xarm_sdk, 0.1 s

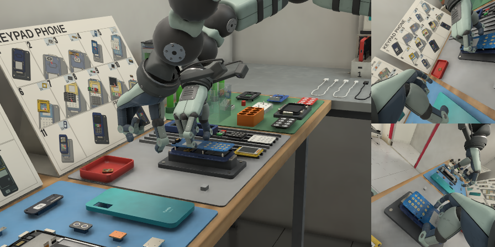R 457 59 41, -18 1 -98, 0 100 1, 26, tips 13 14 91, 14 66 92, 5 37 53, -8 36 47. L 475 237 96, 1 0 -100, -94 34 -1, 40, tips 12 -3 98, 13 -75 99, 5 -36 62, -8 -34 55. Base. Camera 62 909 354, 43 -86 -28, -90 -44 -2
right.set_servo_cartesian([457.1, 59.5, 41.2, 179.6, -10.5, 179.9])
right.set_gripper_position(270)
right.move_thumb(13.4, 13.7, 91.0)
right.move_index(13.6, 66.4, 91.6)
right.move_middle(5.2, 37.3, 53.3)
right.move_ring(-8.4, 35.9, 47.3)
left.set_servo_cartesian([474.9, 236.6, 96.1, -179.5, 0.5, -109.8])
left.set_gripper_position(420)
left.move_thumb(12.4, -3.5, 97.8)
left.move_index(12.6, -75.4, 98.6)
left.move_middle(5.5, -36.3, 62.1)
left.move_ring(-8.1, -34.1, 55.5)
base.move(0.0, 0.0, 0.0)

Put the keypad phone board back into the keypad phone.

right.set_servo_cartesian([457.5, 59.5, 41.4, 179.5, -10.2, 179.9])
right.set_gripper_position(110)
right.move_thumb(13.7, 18.1, 90.0)
right.move_index(14.0, 61.7, 90.4)
right.move_middle(5.2, 37.8, 52.9)
right.move_ring(-8.4, 36.0, 48.0)
left.set_servo_cartesian([475.0, 236.6, 96.1, -179.5, 0.5, -109.8])
left.set_gripper_position(417)
left.move_thumb(12.4, -3.4, 97.6)
left.move_index(12.5, -75.6, 98.6)
left.move_middle(5.5, -36.3, 62.2)
left.move_ring(-8.2, -34.1, 55.6)
